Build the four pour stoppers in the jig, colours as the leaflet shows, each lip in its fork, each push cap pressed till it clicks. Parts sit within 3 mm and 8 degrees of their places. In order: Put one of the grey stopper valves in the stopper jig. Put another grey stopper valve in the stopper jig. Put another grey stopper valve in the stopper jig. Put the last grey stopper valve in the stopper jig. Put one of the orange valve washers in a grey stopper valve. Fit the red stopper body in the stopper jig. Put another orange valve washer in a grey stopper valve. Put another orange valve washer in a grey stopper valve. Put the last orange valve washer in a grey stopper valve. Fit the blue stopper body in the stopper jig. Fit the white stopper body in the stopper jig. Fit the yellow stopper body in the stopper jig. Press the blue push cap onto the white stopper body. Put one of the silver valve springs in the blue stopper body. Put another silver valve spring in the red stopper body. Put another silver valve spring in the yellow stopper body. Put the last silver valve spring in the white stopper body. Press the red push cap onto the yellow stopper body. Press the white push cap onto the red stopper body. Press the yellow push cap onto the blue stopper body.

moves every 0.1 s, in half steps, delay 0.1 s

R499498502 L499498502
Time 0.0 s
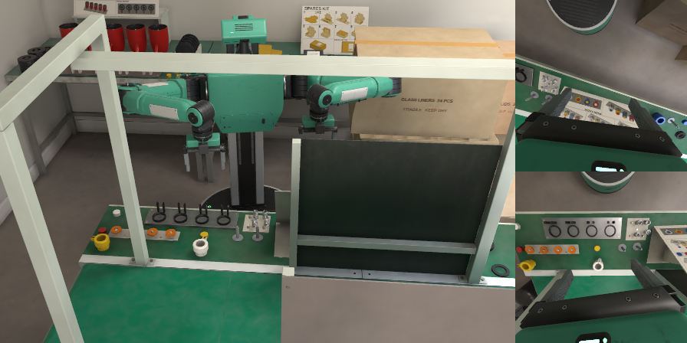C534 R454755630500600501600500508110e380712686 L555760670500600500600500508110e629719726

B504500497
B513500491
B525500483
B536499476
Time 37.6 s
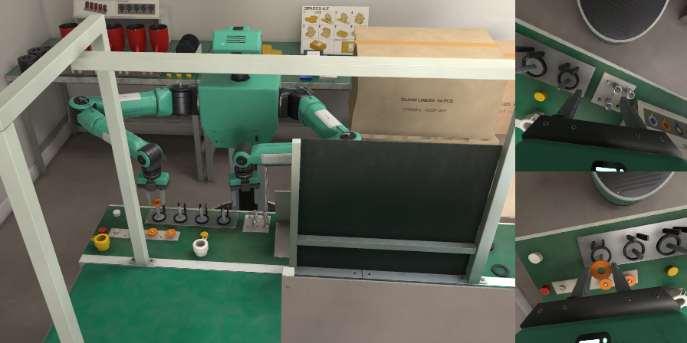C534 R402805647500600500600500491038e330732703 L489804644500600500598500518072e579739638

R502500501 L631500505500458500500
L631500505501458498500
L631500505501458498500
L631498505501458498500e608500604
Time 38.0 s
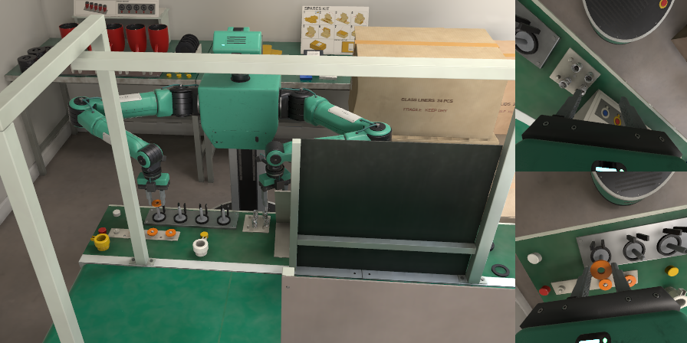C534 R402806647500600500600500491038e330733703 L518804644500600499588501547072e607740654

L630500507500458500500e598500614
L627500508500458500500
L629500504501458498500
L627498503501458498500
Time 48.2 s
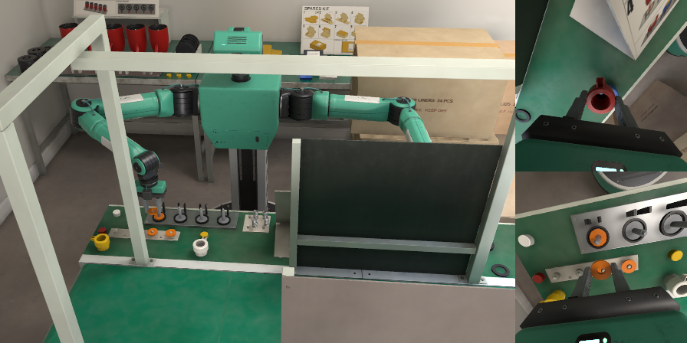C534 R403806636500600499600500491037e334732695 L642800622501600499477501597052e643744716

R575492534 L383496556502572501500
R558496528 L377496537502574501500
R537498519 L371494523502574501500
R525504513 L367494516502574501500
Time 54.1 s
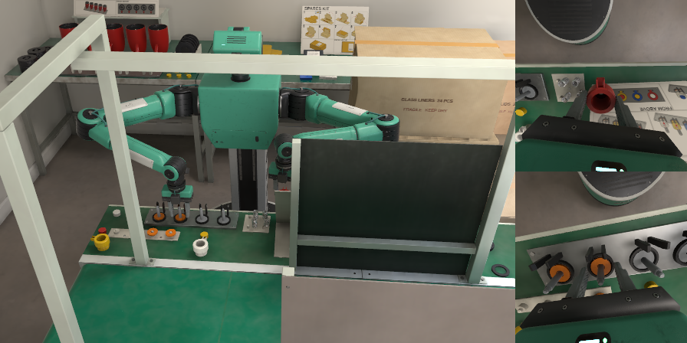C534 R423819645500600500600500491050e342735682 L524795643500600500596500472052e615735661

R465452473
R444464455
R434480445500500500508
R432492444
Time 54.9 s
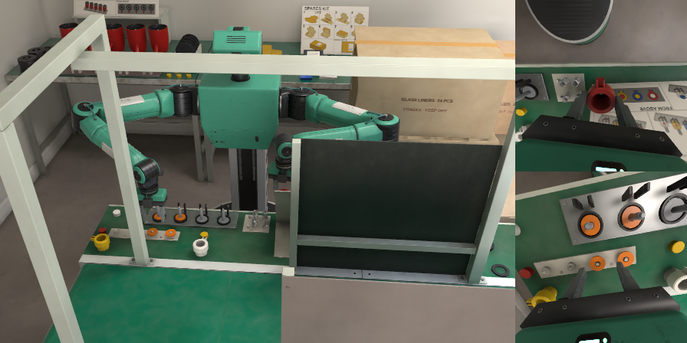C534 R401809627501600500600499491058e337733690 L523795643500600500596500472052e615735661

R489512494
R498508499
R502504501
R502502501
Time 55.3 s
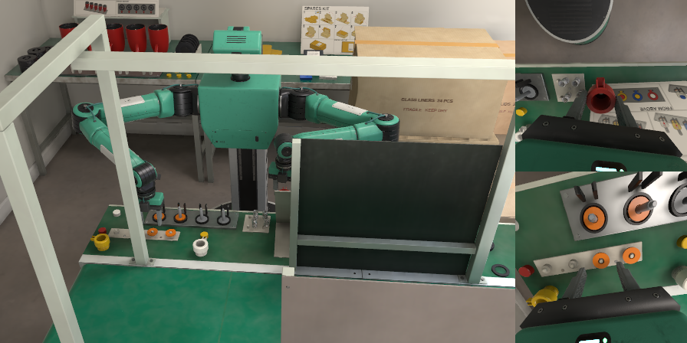C534 R400812625500600500600500490058e337734690 L523795643500600500596500472052e615735661

hold
hold
hold
R499510502
R499526502
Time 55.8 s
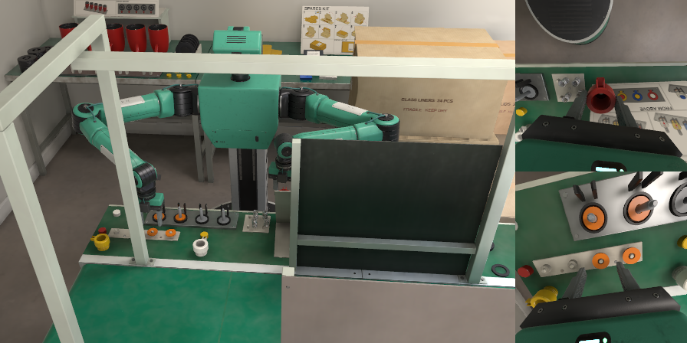C534 R400812625500600500600500490058e337734690 L523795643500600500596500472052e615735661

R499538502
R499542502
R500532500500498500500
R499520502
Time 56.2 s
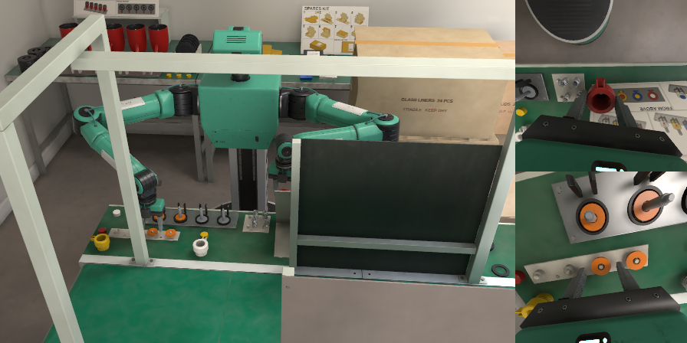C534 R399820625500600500599500490058e337737689 L523795643500600500596500472052e615735661

R501508503500500500500
hold
hold
R500498500500500500460
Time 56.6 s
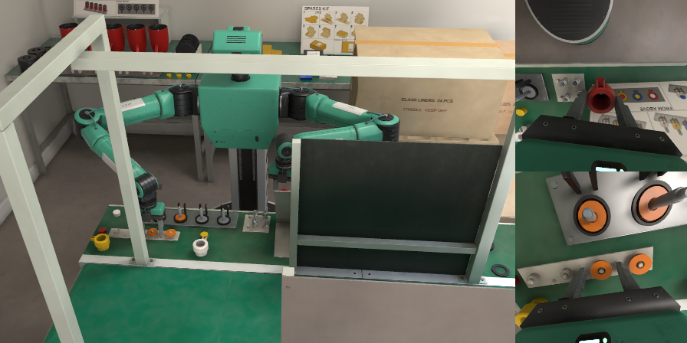C534 R399823625500600500600500491058e337739688 L523795643500600500596500472052e615735661

R500498500500500500460
R501498503500500500460
R501498503500500500490
R501498503500500500490
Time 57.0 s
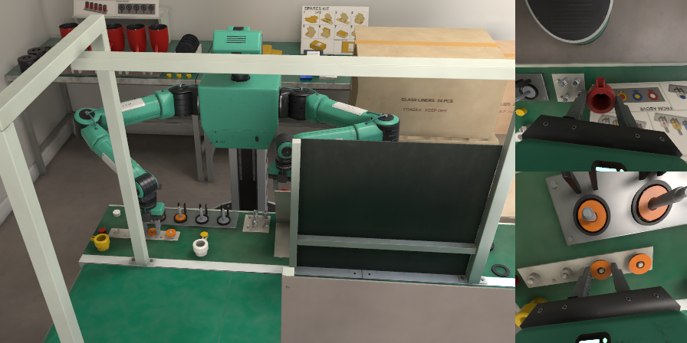C534 R399823625500600500600500491037e337739688 L523795643500600500596500472052e615735661

R501498503500500500490
hold
R500498500
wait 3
R501484503
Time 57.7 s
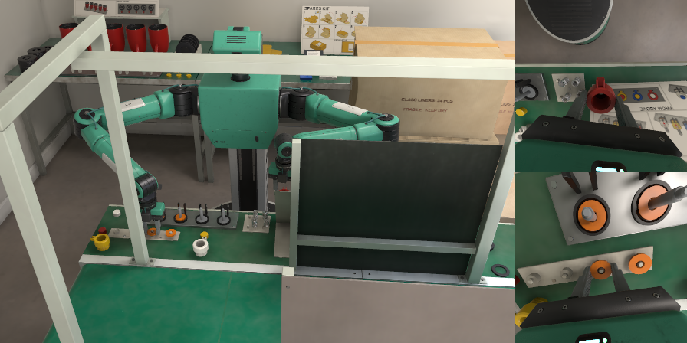C534 R399823625500600500600500491037e338739688 L523795643500600500596500472052e615735661

R503468504
R514446507e503476499
R531434514e508470493
R560440524e516472482
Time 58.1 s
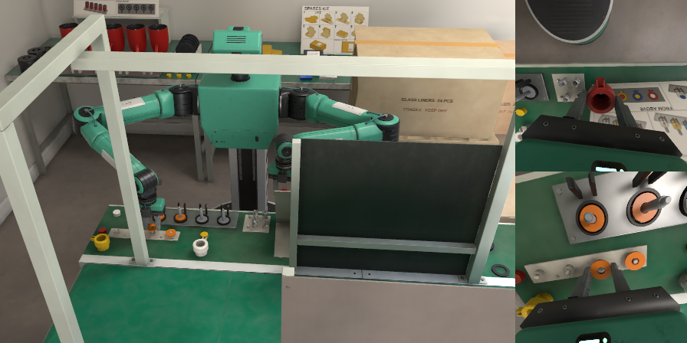C534 R401816626500600500600500491037e337736689 L523795643500600500596500472052e615735661

R583456535e526476468
R594472540500500500500e532482460
R597482539e540484453
R597486539
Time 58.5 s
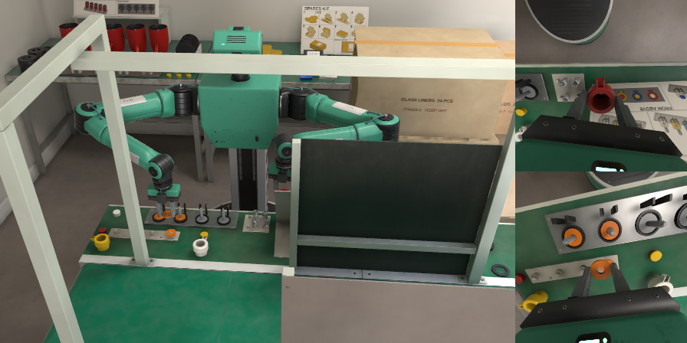C534 R417806632500600500600500491037e342730683 L523795643500600500596500472052e615735661

R594488540
R583490536
R568494529
R548498521
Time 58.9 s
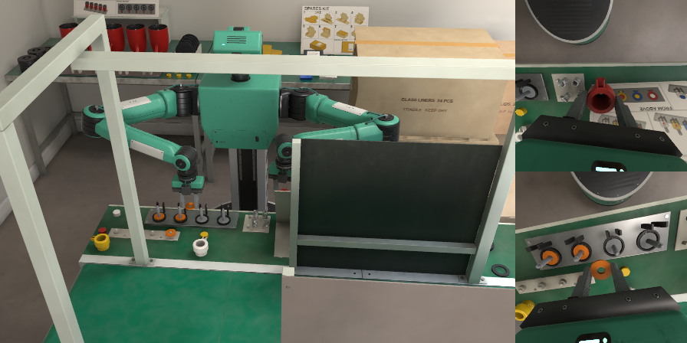C534 R437804640499600500600501490037e353727672 L524795643500600500596500472052e615735661

R529502513
R512506506
R503508504
R499506502498500499500
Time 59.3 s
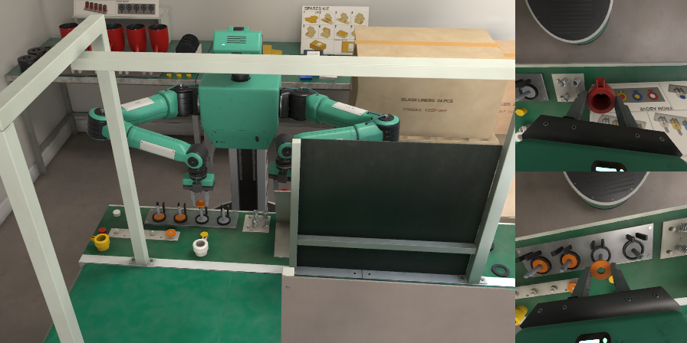C534 R444804643500600500600500491037e358728668 L524795643500600500596500472052e615735661

hold
R499500502
hold
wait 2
R498508504
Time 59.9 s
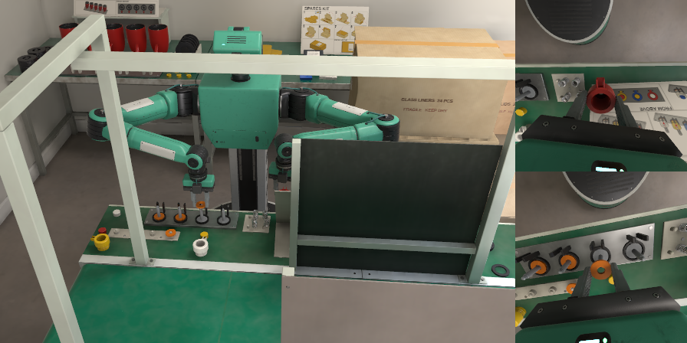C534 R444805643500600500600500491037e358728668 L524795643500600500596500472052e615735661

R496518503e501504498
R497522501
R499522502
R499528502
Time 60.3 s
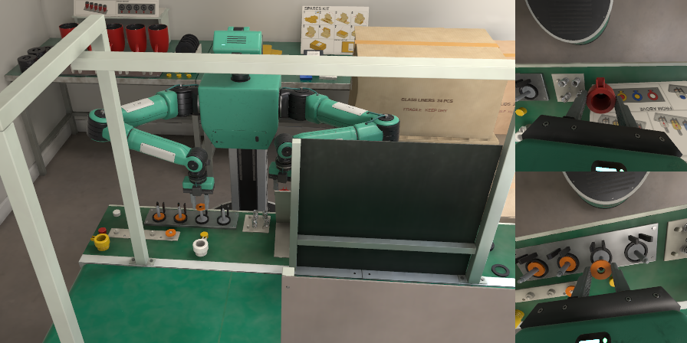C534 R444809643500600500600500491037e358729668 L524795643500600500596500472052e615735661

R499532502
R499536502
R501536503
R500528500
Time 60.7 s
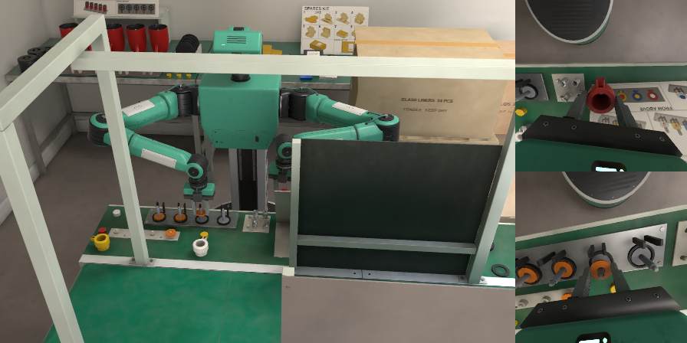C534 R444816643500600500600500491037e358734666 L524795643500600500596500472052e615735661

R499518502
hold
hold
hold
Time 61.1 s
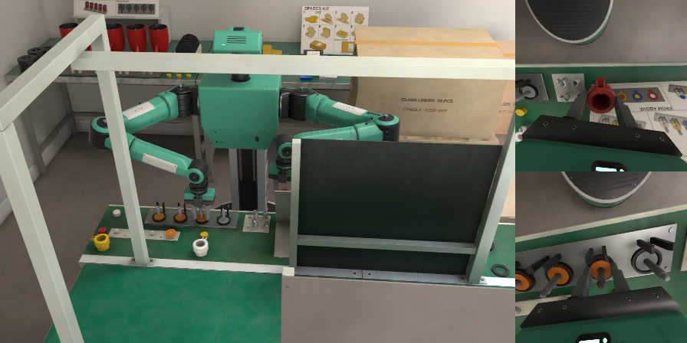C534 R444821643500600500600500490037e359736666 L524795643500600500596500472052e615735661

R500498500500500500513
hold
hold
hold
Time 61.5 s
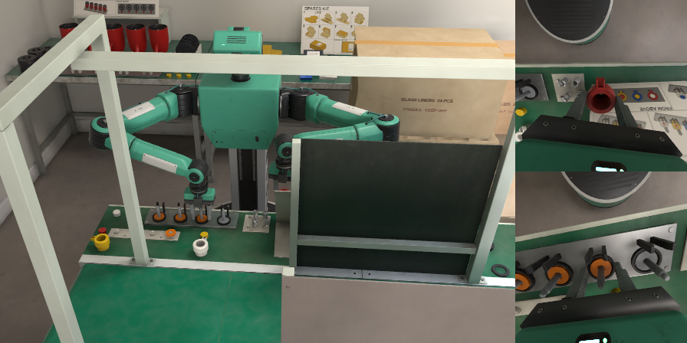C534 R444821643500600500600500490050e359736666 L524795643500600500596500472052e615735661

hold
R501486503
R497470501
R488450494
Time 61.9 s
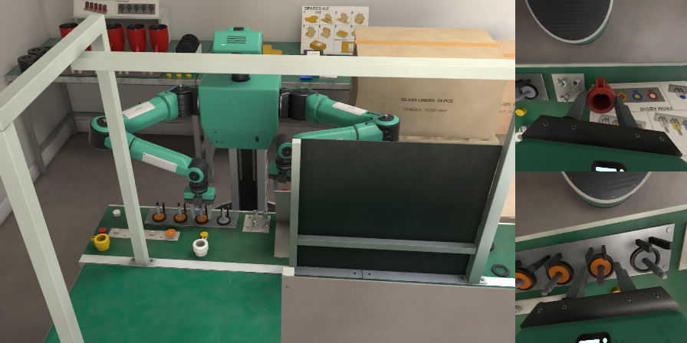C534 R444819643500600500600500491050e359736666 L524795643500600500596500472052e615735661

R473438483
R451446465e471470530
R430466452502500501508
R422484446
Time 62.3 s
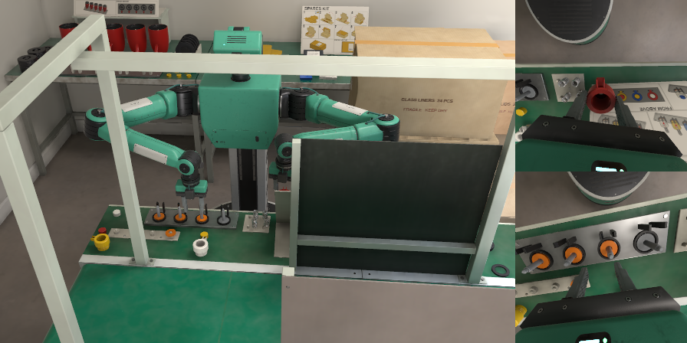C534 R436808637500600500600500491052e354730671 L524795643500600500596500472052e615735661

R422496446
R432506453
R445512462
R466518475
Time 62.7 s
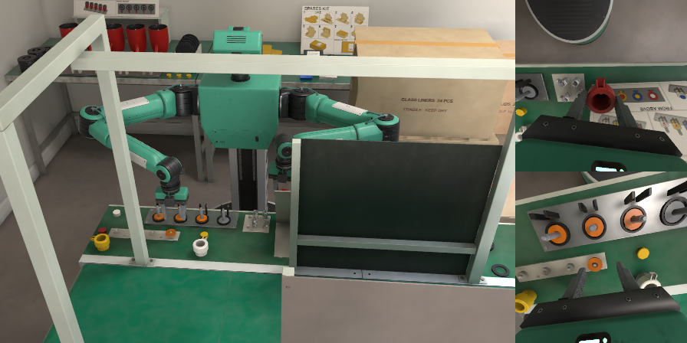C534 R420808626500600500600500491058e347731678 L523795643500600500596500472052e615735661

R483520489
R495514497
R500508500
R501504503
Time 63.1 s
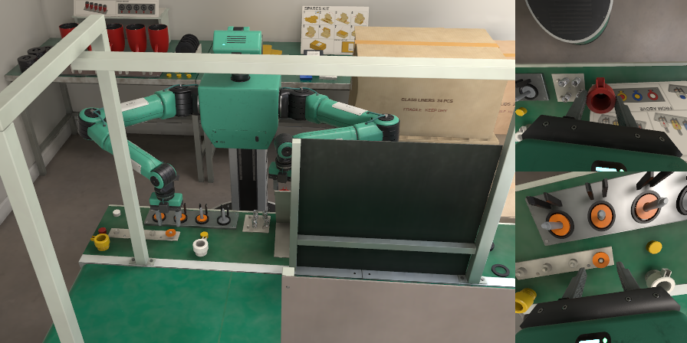C534 R417811623500600500600500491058e346733678 L523795643500600500596500472052e615735661

R501502503
hold
hold
hold
R499512502
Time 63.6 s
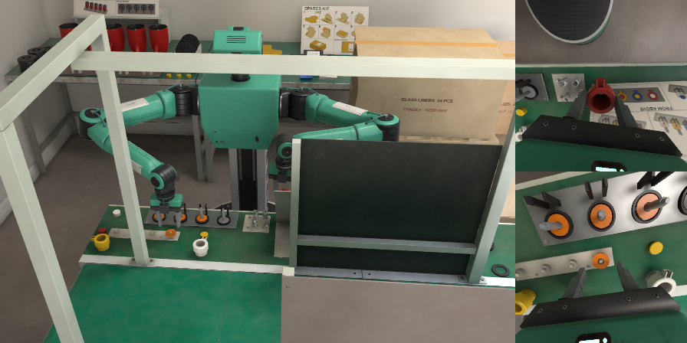C534 R417812623500600500600500491058e346733678 L523795643500600500596500472052e615735661

R499524502e506510492
R499536502e507514490
R499540502e503514495
R499532502
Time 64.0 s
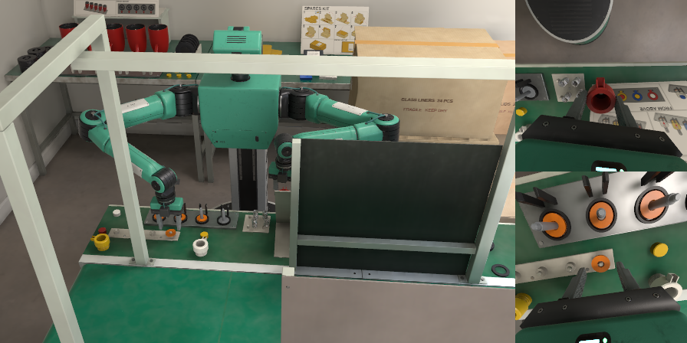C534 R417816623500600500600500491058e346735677 L523795643500600500596500472052e615735661

R499520502
hold
hold
R499498502500500500460
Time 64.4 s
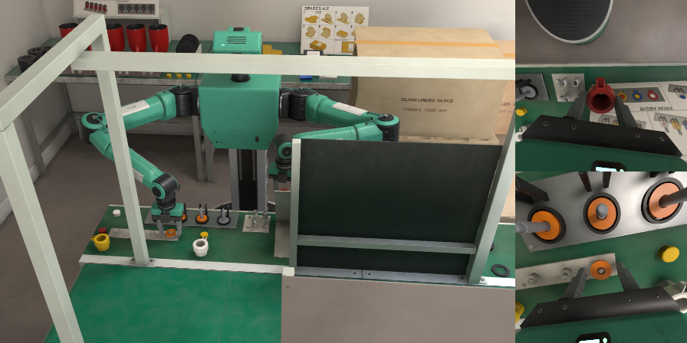C534 R417823623500600500600500490058e347737677 L523795643500600500596500472052e615735661

R499498502500500500460
R501498503500500500460
R501498503498500499490
R500498500498500499490
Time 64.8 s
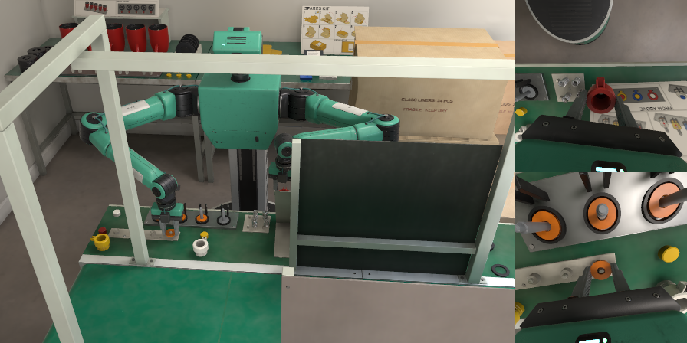C534 R417823623500600500600500490037e347737677 L523795643500600500596500472052e615735661

R499498502500500500490
hold
hold
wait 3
R500484500
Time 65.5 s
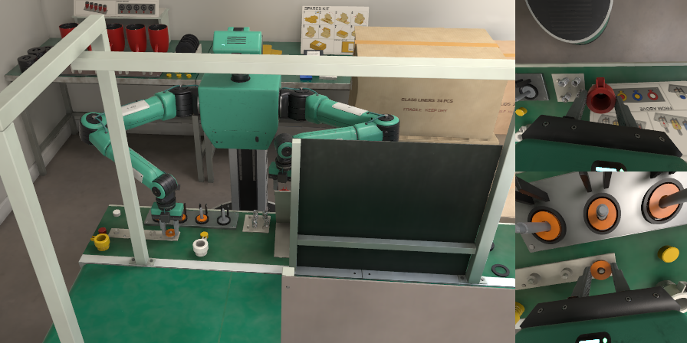C534 R417823623500600500600500491037e347737677 L523795643500600500596500472052e615735661

R504466502
R518446509
R536434517
R564442524
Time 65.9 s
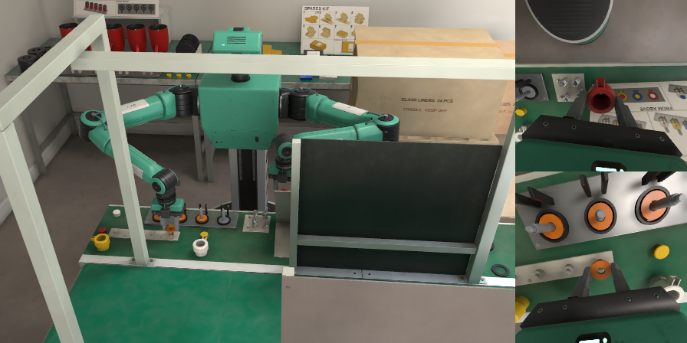C534 R418816624500600500600500491037e346735677 L523795643500600500596500472052e615735661

R589460533e544476460
R600476537e555478452
R602484538
R601486539
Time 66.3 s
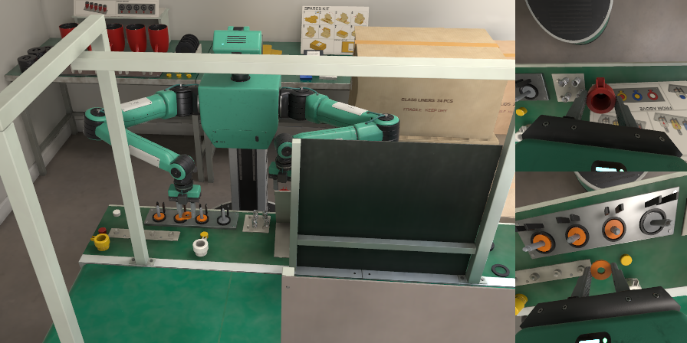C534 R436806630500600500600500491037e355729670 L524795643500600500596500472052e615735661

R598486537
R588490535
R575494530e558490467
R551498522e543494478
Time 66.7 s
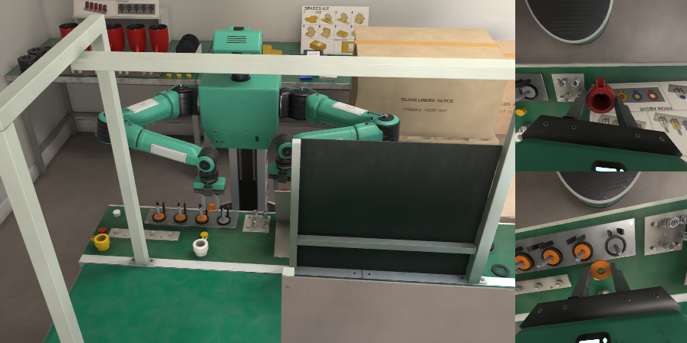C534 R457804638499600500600501490037e370727660 L524795643500600500596500472052e615735661

R533500515
R514504507
R504508502
R499506502
